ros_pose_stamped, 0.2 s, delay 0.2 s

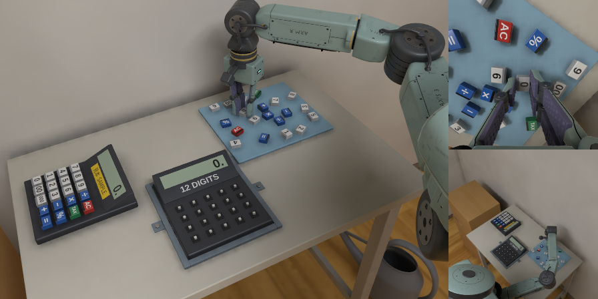R 806 95 851, 0 0 -100, 83 55 0, 21. Base. Camera -9 459 1510, 70 -26 -67, -38 -92 -4
pose: {position: {x: 0.8057, y: 0.0950, z: 0.8509}, orientation: {x: -0.473, y: -0.881, z: 0.000, w: 0.001}}
gripper: {position: 0.0205}
base: {forward: 0.0000, left: 0.0000, turn_left: 0.000}

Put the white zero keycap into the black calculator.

pose: {position: {x: 0.8008, y: 0.0989, z: 0.8748}, orientation: {x: -0.477, y: -0.879, z: 0.000, w: 0.001}}
gripper: {position: 0.0147}
base: {forward: 0.0000, left: -0.0003, turn_left: 0.000}
